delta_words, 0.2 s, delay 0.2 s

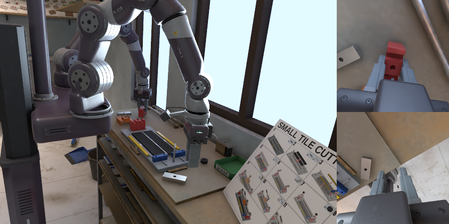R 92 353 655, 0 100 0, 12 0 -99, 28. L -123 436 1400, 3 99 14, 97 0 -23, 29. Base. Camera 497, 2 30 95, 100 -6 0

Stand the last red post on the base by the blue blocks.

R right 0 tipaway 0 L right 16 up 47 near 55 cw 5 close 10 B500500500
